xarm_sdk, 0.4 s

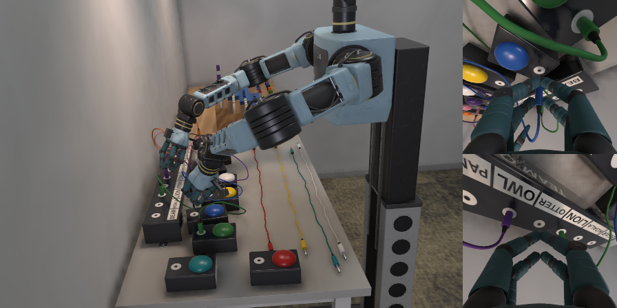R 615 -114 139, 44 27 -85, -51 86 1, 0, tips 19 -6 130, 19 7 131, -19 8 130, -19 -7 129. L 506 78 114, 37 -37 -85, 70 71 0, 0, tips 19 7 130, 19 -6 130, -19 -14 131, -19 11 131. Base. Camera 355 1197 705, 3 -92 -38, -100 0 -8
right.set_servo_cartesian([614.6, -114.3, 139.3, 179.2, 31.4, -150.0])
right.set_gripper_position(0)
right.move_thumb(18.6, -5.9, 130.4)
right.move_index(18.6, 7.2, 130.5)
right.move_middle(-18.6, 8.2, 129.8)
right.move_ring(-18.6, -7.0, 129.3)
left.set_servo_cartesian([505.8, 78.1, 114.0, -179.8, 31.8, 135.3])
left.set_gripper_position(0)
left.move_thumb(18.6, 7.3, 130.3)
left.move_index(18.6, -5.8, 130.1)
left.move_middle(-18.6, -14.3, 131.0)
left.move_ring(-18.6, 11.5, 130.9)
base.move(0.0, 0.0, 0.0)

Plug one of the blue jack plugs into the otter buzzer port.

right.set_servo_cartesian([614.4, -114.4, 139.3, 179.1, 31.4, -150.0])
right.move_thumb(18.6, -3.4, 129.6)
right.move_index(18.6, 4.1, 128.7)
right.move_middle(-18.6, 7.3, 129.4)
right.move_ring(-18.6, -5.4, 129.1)
left.set_servo_cartesian([505.8, 77.5, 109.6, -179.0, 33.2, 135.7])
left.move_thumb(18.6, 5.4, 129.5)
left.move_index(18.6, -2.4, 128.5)
left.move_middle(-18.6, -8.5, 128.9)
left.move_ring(-18.6, 6.0, 128.8)
base.move(0.0, -0.2, 0.0)
